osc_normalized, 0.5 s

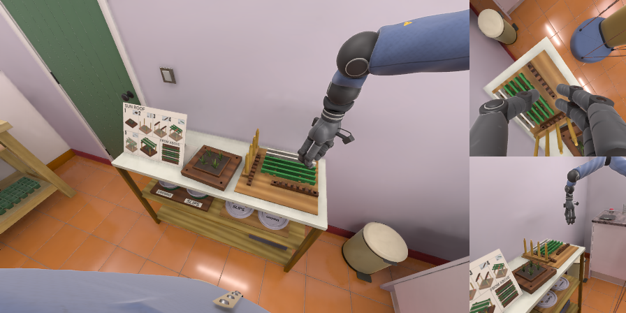R 669 -20 278, 0 0 -100, -85 53 0, 29, tips 0 -27 177, 15 25 178, -15 25 178. Base. Camera 129 29 747, 63 33 -70, 46 -89 -1

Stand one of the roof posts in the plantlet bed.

[-0.001, 0.006, 0.001, 0.000, 0.000, 0.000, 0.61, 0.000, 0.000, 0.000, 0.000, 0.000, 0.000, 0.000, 0.000, 0.000, 0.171, 0.767, 0.221]
